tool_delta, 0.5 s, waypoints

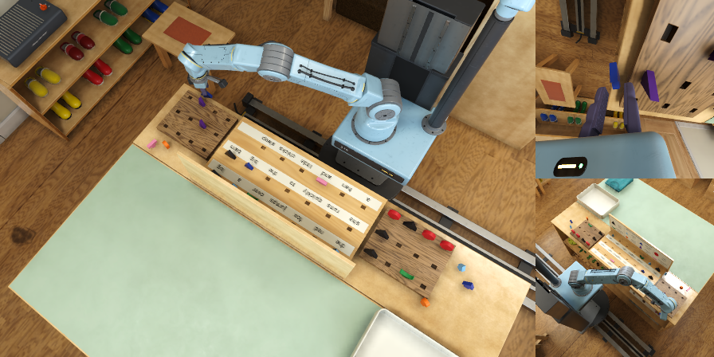R -322 1300 887, 0 100 -2, -12 -2 -99, 24. Base. Camera 1342, -6 93 37, 100 6 0

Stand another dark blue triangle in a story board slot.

R496492512502501503500 B500500500
